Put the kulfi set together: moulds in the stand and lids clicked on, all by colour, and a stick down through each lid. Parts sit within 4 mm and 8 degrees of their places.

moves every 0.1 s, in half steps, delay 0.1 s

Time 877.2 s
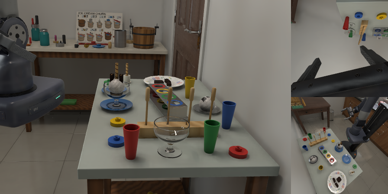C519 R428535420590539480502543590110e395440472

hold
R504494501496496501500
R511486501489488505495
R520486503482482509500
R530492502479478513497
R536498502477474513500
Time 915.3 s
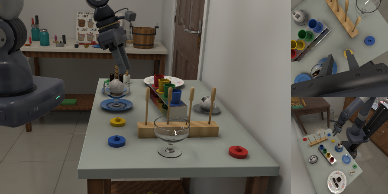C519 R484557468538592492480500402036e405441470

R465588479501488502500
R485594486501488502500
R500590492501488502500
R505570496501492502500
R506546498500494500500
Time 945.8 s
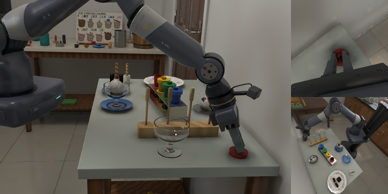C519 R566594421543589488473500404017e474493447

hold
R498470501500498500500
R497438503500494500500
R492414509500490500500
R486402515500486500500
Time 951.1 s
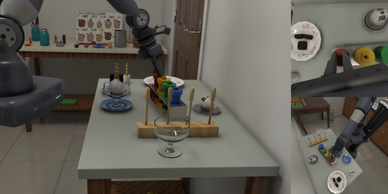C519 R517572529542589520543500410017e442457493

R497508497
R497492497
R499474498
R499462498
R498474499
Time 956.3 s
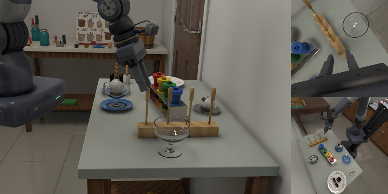C519 R502562444540592494478503402034e425446462

R510526499500500500494
R504512501
R502502499502500499494
hold
R498500499500500500494
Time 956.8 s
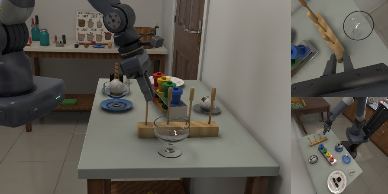C519 R505569444540592495478503402017e431449460

hold
R498500499500500500496
hold
R500494500
R499470498
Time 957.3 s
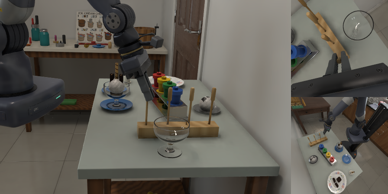C519 R505569444540592495478504402011e431449460

R502442499
R502422508499496498500
R506416521499490498500
R508422548499484498500
R510434576499478498500
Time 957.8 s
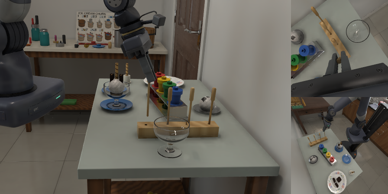C519 R506553446540591495482503402011e420444463

R511448595499478498500
R513458600499478498500
R513464602499478498500
R512470603502478499500
R513476607501476498500
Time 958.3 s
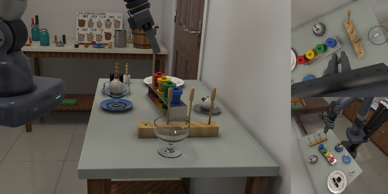C519 R510539471542591502502502400011e413442469

R513480607501476498500
R511484607499478498500
R511486609499478498500
R513492607501478498500
R512498605501478498500
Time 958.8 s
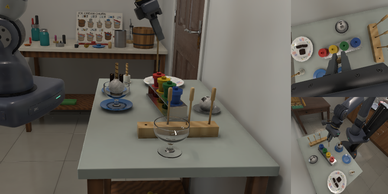C519 R514534501542590511523501403011e416443475

R510504603499478498500
R509512593499480498500
R507522567501484498500
R502524537502490499500
R500516515502494499500
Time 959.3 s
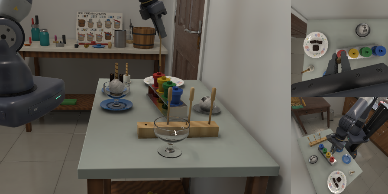C519 R517536527541589518541500409011e424447484

hold
R499500496500500500500
hold
R497500497
R492510494
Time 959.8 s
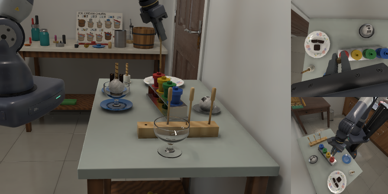C519 R518539529540589519543500410011e426447485

R491520492
R494524493
R497528497
R499544498
R502560499
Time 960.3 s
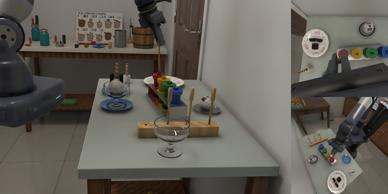C519 R516544528540589519543500410011e427448485

R502572499
R500572500
R500560500
R500542500
R499524498
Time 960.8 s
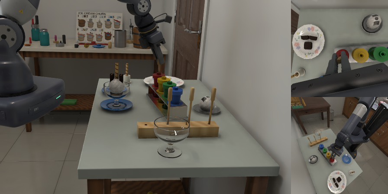C519 R517562529540589519543500410011e436453490

R499512498
R498504499
hold
hold
hold
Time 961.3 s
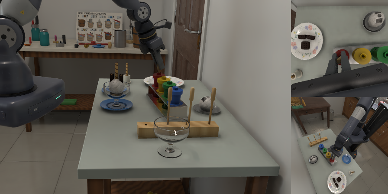C519 R517566529540589519543500410011e439455491

R499498498
hold
hold
hold
R499498496500500500517
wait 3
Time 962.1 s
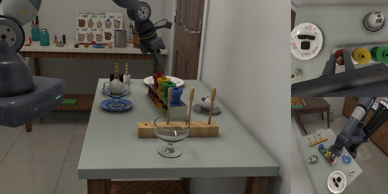C519 R517566528540589519543500410027e439455491

hold
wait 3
R493470496
R486440489500502500503
R485426469500508500500
R487426448500516500504
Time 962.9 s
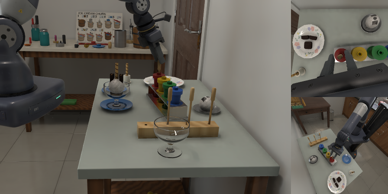C519 R516558527541589519542500409031e434452489

R489440422501520502500
R492460402499522502500
R493476392499524502500
R494486389501524502500
R496494387501522502500
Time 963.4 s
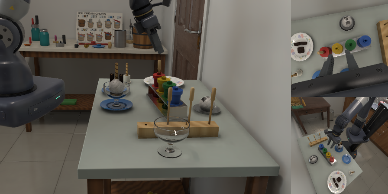C519 R513546503542590511523501403033e422445478

R498500386498524501500
R498504388498524501500
R499510390499522502500
R501514389499522502500
R503520391498524501500
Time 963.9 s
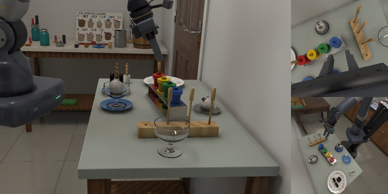C519 R512547472542591501502501400033e419444471

R505526396498522501500
R508532408498520501500
R510534435498516501500
R510530462500512500500
R506518484500506500500
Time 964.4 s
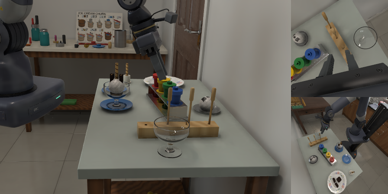C519 R514555449541591493484500401033e426446464

hold
hold
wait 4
R498500501
hold
hold
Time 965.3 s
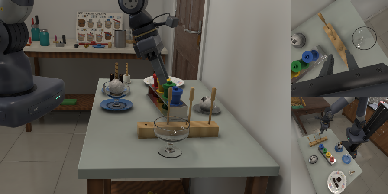C519 R515557448541591493482500402033e429447463

hold
R508514493502500499500
R517530489506500498500
R524540489
R523542493502500499494
R518536497
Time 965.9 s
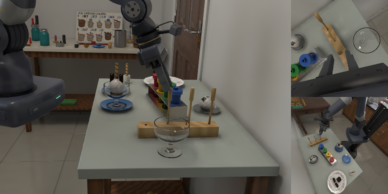C519 R518562446541591495482503402033e435450461

R512524499502500499494
R504512499502500499494
R499504498500500500494
R498498499500500500494
R498498501500500500494
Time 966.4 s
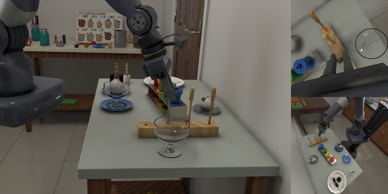C519 R521569446541591496482504402019e441454460

R498498501500500500494
hold
R499494498500500500496
R499472498
R501446498
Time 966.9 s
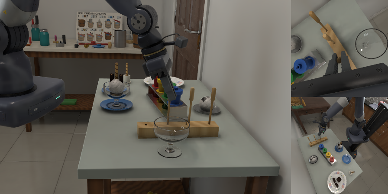C519 R521568446541591496482504402011e440453460

R501426504499496498500
R502416514499492498500
R501418539499486498500
R499428567499482498500
R498440586499480498500
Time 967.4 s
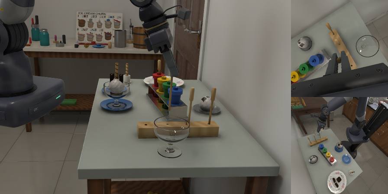C519 R522549449542591498488503401011e429447463

R498452592499480498500
R497460597499480498500
R496468599499480498500
R496474601499480498500
R497480603501480498500
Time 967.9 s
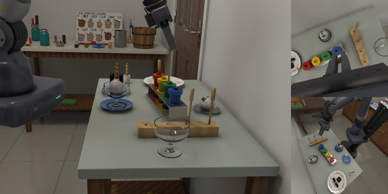C519 R522536475543590504507502400011e422444470

R497486603501480498500
R496492601499482498500
R496502599499482498500
R497512588499482498500
R497522559501486498500
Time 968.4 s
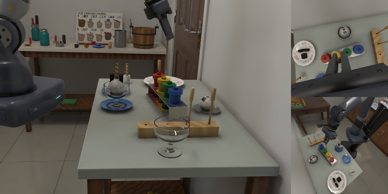C519 R522534504544589511525500403011e422445477

R497526532501490498500
R497516511
hold
hold
hold
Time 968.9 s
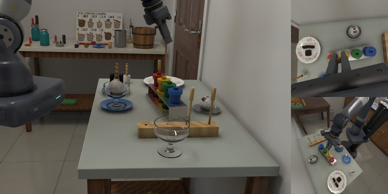C519 R521538513544589515532500405011e425446480

hold
hold
R499498496
hold
R499498496
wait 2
R493510496
R490520493
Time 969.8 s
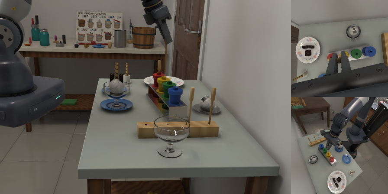C519 R522538513544589515532500405011e425446480

R492524494
R497528497
R500544500
R500560500
R502572499
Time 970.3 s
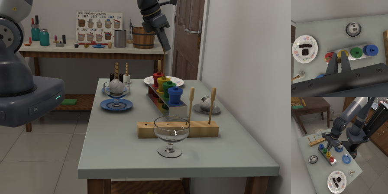C519 R520547512544589515532500405011e428448481

R502574499
R500560500
R500540500
R499524498
R499514498
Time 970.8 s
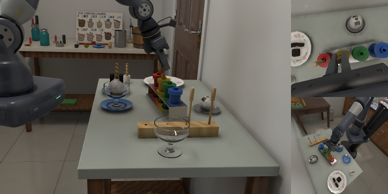C519 R521564513544589515532500405011e438453485

hold
hold
R498498499
hold
R498498499500500500517
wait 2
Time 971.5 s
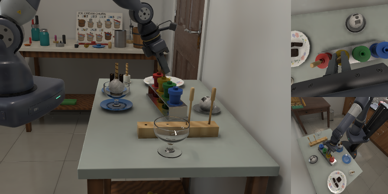C519 R521566513544589515532500405013e439454485

hold
hold
hold
R493474496
R488448489500502500503
R488436468500506500500
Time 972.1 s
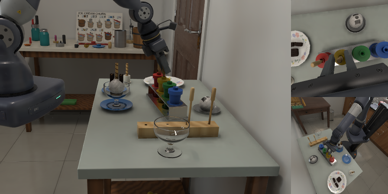C519 R521564513544589515532500405028e438453484

R492438446501512502503
R500452423501518502500
R508470406499520502500
R512482399499520502500
R515488395500520500500
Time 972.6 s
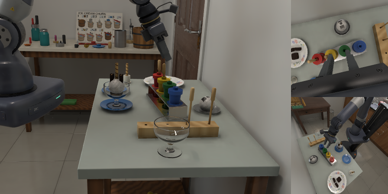C519 R520550496544589509520500402034e428447477

R515494395500522500500
R518500397499522502500
R520504396499522502500
R521510400499520502500
R523518408498520501500
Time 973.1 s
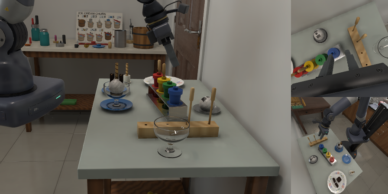C519 R525549468543590501500501400034e430448469

R524526418498518501500
R519528444500514500500
R514524471500510500500
R507514488
hold
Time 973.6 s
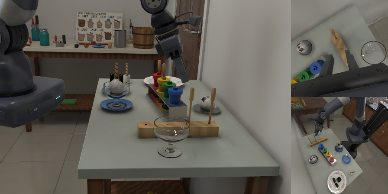C519 R530556450542591494486500401034e439452463

hold
hold
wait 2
R499500502
hold
hold
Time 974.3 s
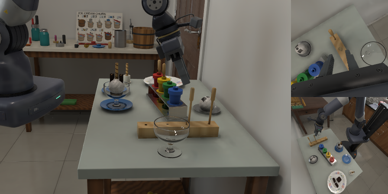C519 R531557449542590494485500401034e439452463

R498498499
hold
R499500498
R507514496502500499500
R518528491506500498500
R522540489
R522542491504500499494
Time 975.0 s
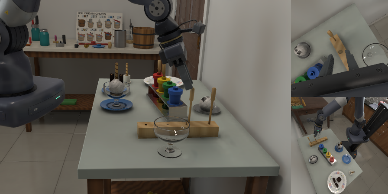C519 R533561448543590496485502401034e442454462

R518534497502500499500
R512526499500500500494
R504512501
R500502500500500500494
hold
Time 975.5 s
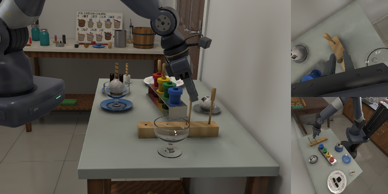C519 R537569447542591497485503401018e450460460

R498498499500500500494
hold
R498498499500500500496
R498494501
R499470498
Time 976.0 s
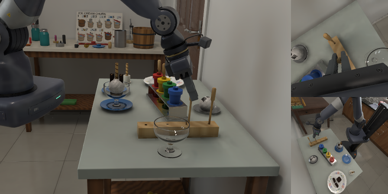C519 R537568447542591497485503401011e450460460

R500440500
R497420511500496500500
R494414529499490498500
R487420556499486498500
R479434579499482498500
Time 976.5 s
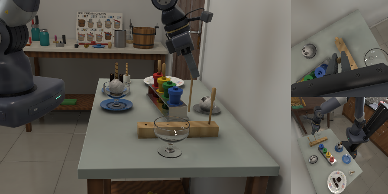C519 R537550452543590498490503401011e441454462

R475444593499480498500
R473450600499480498500
R474460602499482498500
R472468602499482498500
R474478602497482497500
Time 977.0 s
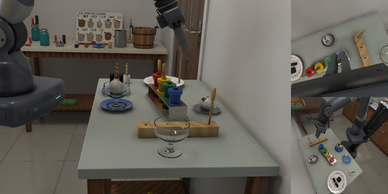C519 R530537479545589505508501400011e429447471

R473490593499482498500
R480510566499486498500
R490522536499490498500
R496518514
R497506503
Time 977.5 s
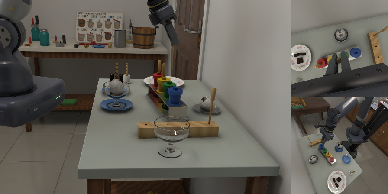C519 R526538497545589509520499402011e426446476

hold
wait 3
R499498496
hold
hold
R499500498
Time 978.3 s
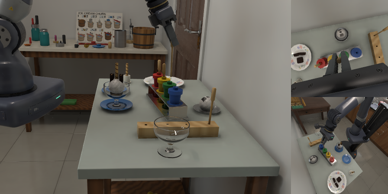C519 R526538497545589509520500402011e426446476

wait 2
R493508496
R488518493
R492524494
R497528497
R500544500
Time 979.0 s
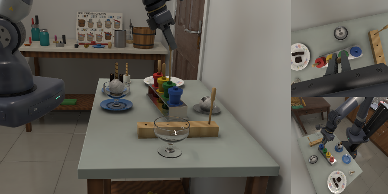C519 R525542497545589509521500402011e427447476

R500560500
R500572500
R500574500
R500560500
R499542498
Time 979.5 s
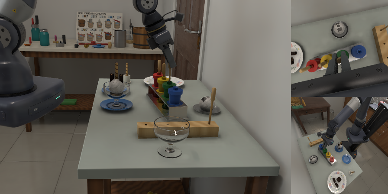C519 R525559497545589509521500402011e436451479

R499524498
R499514498
hold
hold
R498498499
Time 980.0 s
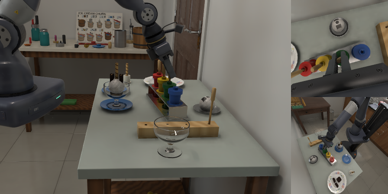C519 R526566497545589509521500402011e441454479

hold
R498498499500500500517
hold
hold
hold
hold
